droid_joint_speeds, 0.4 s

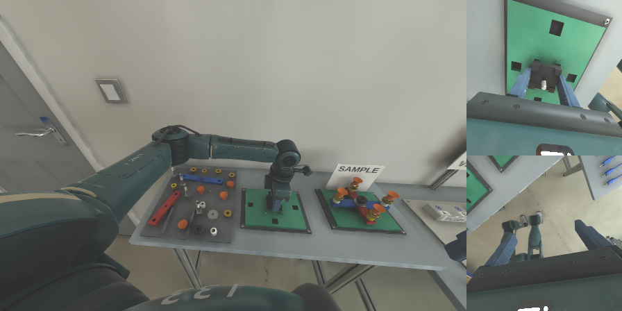R joints 108 71 -83 126 -70 106 -121, 331 -279 258, 0 0 -100, 0 -100 0, 110. L joints 79 20 -91 87 80 -85 -2, 476 47 45, 1 0 -100, -94 -35 -1, 49. Torso joints 413. Base. Camera 108 36 504, 72 33 -61, 42 -91 0

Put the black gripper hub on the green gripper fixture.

[0.00, 0.00, 0.00, 0.00, 0.00, 0.00, 0.00, 0.00, -0.05, -0.01, -0.02, -0.02, -0.04, 0.04, -0.01, 0.64, 0.000, 0.000, 0.000, 0.000]
